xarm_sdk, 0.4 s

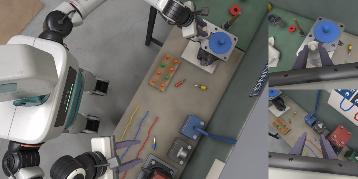R 419 -120 408, 57 19 -80, 31 -95 0, 46. L 601 408 210, 61 18 -77, 29 -96 0, 34. Base. Camera 390 -13 1135, -3 11 -99, 98 21 0
right.set_servo_cartesian([418.7, -120.3, 408.4, 179.9, -37.0, 18.2])
right.set_gripper_position(308)
left.set_servo_cartesian([600.6, 407.7, 210.4, 179.9, -39.4, 16.9])
left.set_gripper_position(229)
base.move(0.0, 0.0, 0.0)

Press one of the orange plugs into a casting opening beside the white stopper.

right.set_servo_cartesian([418.4, -120.2, 408.1, 179.9, -37.0, 18.2])
left.set_servo_cartesian([600.5, 407.7, 219.2, 179.9, -39.4, 16.9])
base.move(-0.2, 0.0, 0.0)
